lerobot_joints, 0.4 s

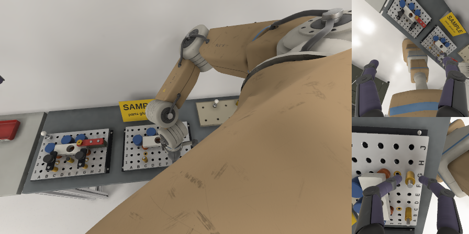R joints 59 24 -116 111 -62 -39 36, 195 -195 52, 0 0 -100, -73 68 0, 33, tips 0 -25 146, 0 25 147. L joints 147 -10 -135 74 -50 68 -95, 402 77 527, 0 0 -100, 0 -100 0, 126, tips 0 75 146, 0 -74 147. Torso joints 671. Base. Head -49 60. Camera 59 -52 723, 33 -37 -87, -75 -66 0
{"right_j1.pos": 59.5, "right_j2.pos": 24.3, "right_j3.pos": -115.9, "right_j4.pos": 110.7, "right_j5.pos": -62.3, "right_j6.pos": -39.4, "right_j7.pos": 35.9, "right_grip.pos": 26, "right_thumb_x.pos": 0.0, "right_thumb_y.pos": -25.1, "right_thumb_z.pos": 146.1, "right_index_x.pos": 0.0, "right_index_y.pos": 24.6, "right_index_z.pos": 146.7, "left_j1.pos": 147.1, "left_j2.pos": -9.5, "left_j3.pos": -135.2, "left_j4.pos": 74.1, "left_j5.pos": -50.3, "left_j6.pos": 68.1, "left_j7.pos": -95.0, "left_grip.pos": 100, "left_thumb_x.pos": 0.0, "left_thumb_y.pos": 74.6, "left_thumb_z.pos": 146.0, "left_index_x.pos": 0.0, "left_index_y.pos": -74.0, "left_index_z.pos": 146.6, "t1.pos": 670.5, "forward.pos": 0.0, "left.pos": 0.0, "turn_left.pos": 0.0, "pan.pos": -48.8, "tilt.pos": 60.1}

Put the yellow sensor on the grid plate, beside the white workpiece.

{"right_j1.pos": 62.0, "right_j2.pos": 24.3, "right_j3.pos": -114.8, "right_j4.pos": 115.4, "right_j5.pos": -67.0, "right_j6.pos": -38.5, "right_j7.pos": 41.6, "right_grip.pos": 27, "right_thumb_x.pos": 0.0, "right_thumb_y.pos": -25.5, "right_thumb_z.pos": 146.1, "right_index_x.pos": 0.0, "right_index_y.pos": 25.5, "right_index_z.pos": 146.7, "left_j1.pos": 147.1, "left_j2.pos": -9.5, "left_j3.pos": -135.2, "left_j4.pos": 74.1, "left_j5.pos": -50.3, "left_j6.pos": 68.1, "left_j7.pos": -95.0, "left_grip.pos": 100, "left_thumb_x.pos": 0.0, "left_thumb_y.pos": 74.6, "left_thumb_z.pos": 146.0, "left_index_x.pos": 0.0, "left_index_y.pos": -74.0, "left_index_z.pos": 146.6, "t1.pos": 670.6, "forward.pos": 0.0, "left.pos": 0.0, "turn_left.pos": 0.0, "pan.pos": -48.8, "tilt.pos": 60.1}
